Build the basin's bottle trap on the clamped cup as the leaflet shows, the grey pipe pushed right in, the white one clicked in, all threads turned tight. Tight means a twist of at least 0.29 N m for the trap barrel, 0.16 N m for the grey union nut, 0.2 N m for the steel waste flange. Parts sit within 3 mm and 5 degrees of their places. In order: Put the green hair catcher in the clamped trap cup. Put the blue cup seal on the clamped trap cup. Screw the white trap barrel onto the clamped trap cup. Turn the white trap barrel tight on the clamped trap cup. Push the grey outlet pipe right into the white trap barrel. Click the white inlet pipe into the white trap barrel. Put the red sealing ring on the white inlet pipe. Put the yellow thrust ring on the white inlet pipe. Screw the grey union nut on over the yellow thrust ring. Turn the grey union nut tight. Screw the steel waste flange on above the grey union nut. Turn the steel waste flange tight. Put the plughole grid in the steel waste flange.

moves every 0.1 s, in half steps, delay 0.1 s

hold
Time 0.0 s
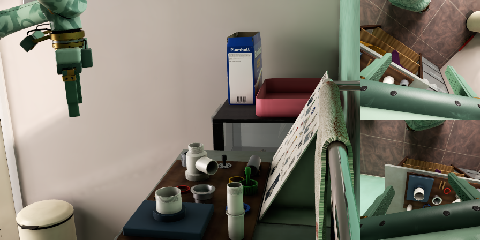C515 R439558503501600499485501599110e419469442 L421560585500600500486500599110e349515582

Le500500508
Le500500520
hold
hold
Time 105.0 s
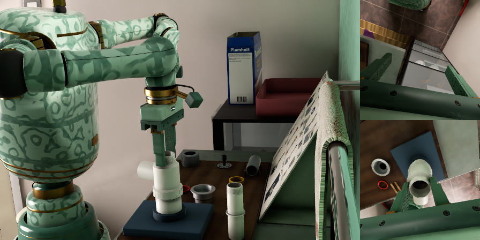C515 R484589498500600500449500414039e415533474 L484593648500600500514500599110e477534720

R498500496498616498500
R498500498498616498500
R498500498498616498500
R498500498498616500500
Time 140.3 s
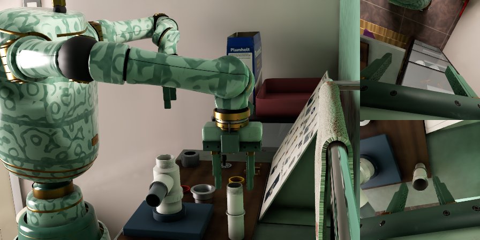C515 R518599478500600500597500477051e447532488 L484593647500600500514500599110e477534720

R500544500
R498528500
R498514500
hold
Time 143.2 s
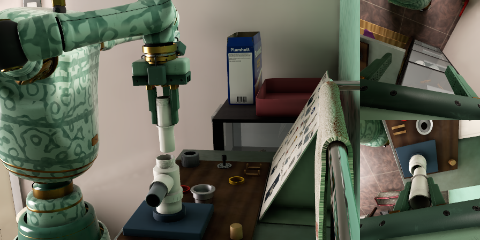C515 R484567497501600499597499477031e416521475 L484593647500600500514500599110e477534720

R496504502
hold
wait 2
R498502500
R498506500
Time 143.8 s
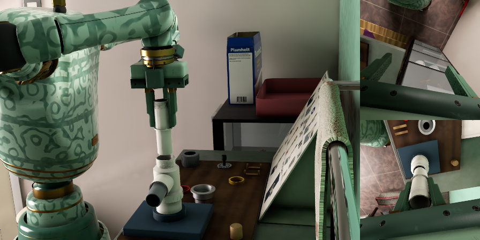C515 R483568498500600500597500477031e415521475 L484593647500600500514500599110e477534720

R498510500
R498520500
R498532500
R498544500
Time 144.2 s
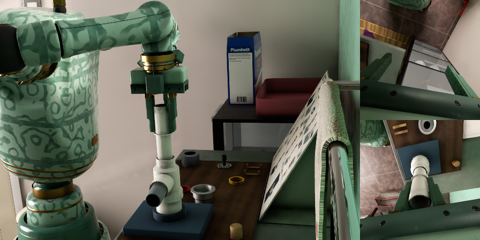C515 R483572498500600500597500477031e415523475 L484593647500600500514500599110e477534720

R500550500
R500546500
R498538502
R498528502
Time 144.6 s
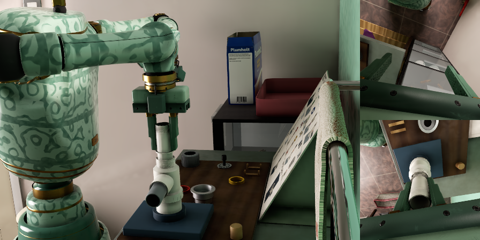C515 R483582498500600500597500477031e415526474 L484593647500600500514500599110e477534720

R498522500
R498518500e500500498
R498526500
R498528500
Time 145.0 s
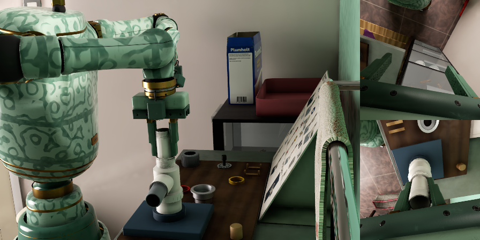C515 R483584498501600499597499477031e415527474 L484593648500600500514500599110e477534720

R498530500
hold
hold
hold
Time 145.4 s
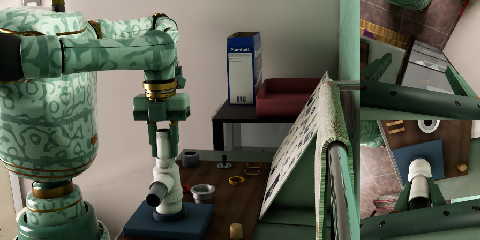C515 R484585498500600500597500477031e415526474 L484593648500600500514500599110e477534720

R496522500
R496518500
R498510500
R498502500
R498498500
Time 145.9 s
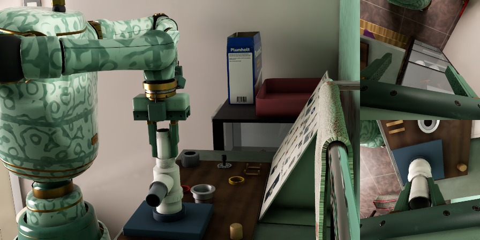C515 R484585498500600500597500477031e415527474 L484593648500600500514500599110e477534720

R498494500
hold
hold
R498494500500500500515
hold
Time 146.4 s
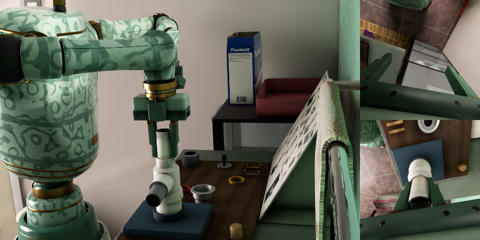C515 R484585498500600500597500477031e415527474 L484593647500600500514500599110e477533720

hold
hold
hold
R498490500
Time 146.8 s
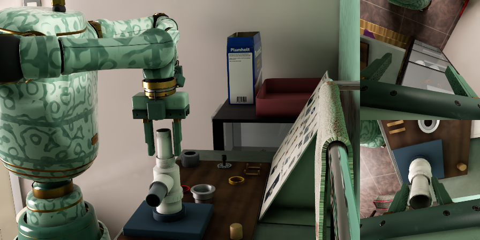C515 R483584498500600500597500477046e414526474 L484593647500600500514500599110e477533720

R498476500
R500456502
R501442508
R504452526
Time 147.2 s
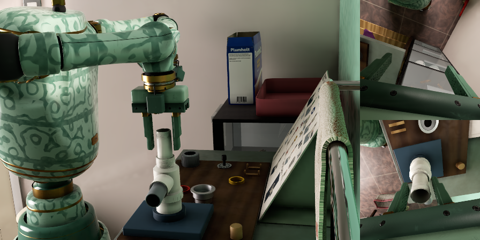C515 R483578498500600500597500477046e415524474 L484593647500600500514500599110e477533720

R506480546
R510520561e533488511
R513550571500500500512
R513566575
